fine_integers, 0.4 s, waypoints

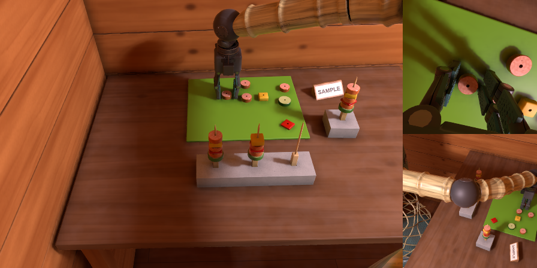R 915 -179 29, 0 0 -100, -36 -93 0, 43. Base. Camera 128 192 725, 66 -23 -72, -36 -93 -4
91544,-17875,2887,-30845,5819,-21,4301,0,0,0

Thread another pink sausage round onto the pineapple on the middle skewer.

91581,-17879,3041,-30830,5816,-145,3198,1,0,2
